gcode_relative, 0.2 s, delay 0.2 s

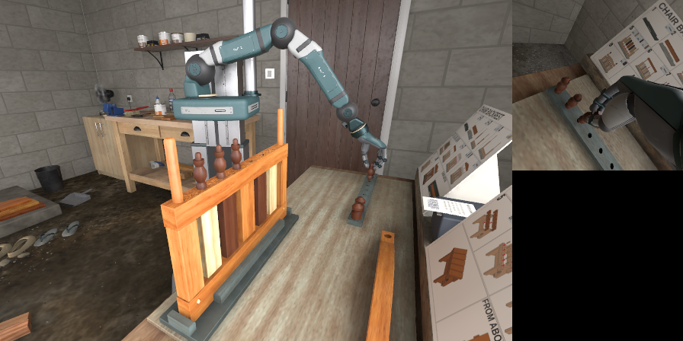R 51 675 874, 0 0 -100, 1 100 0, 9, tips 16 34 124, 21 57 125, 4 59 126. Base. Camera 1042 437 1199, -92 -21 -34, -21 98 -2

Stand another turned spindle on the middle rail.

G91 G1 X43.5 Y-31.3 Z23.5 A-0.6 B1.4 C-5.7 S0.0
M100 (index) 0.0 -1.2 -0.6
M100 (middle) 0.5 -1.3 -1.1
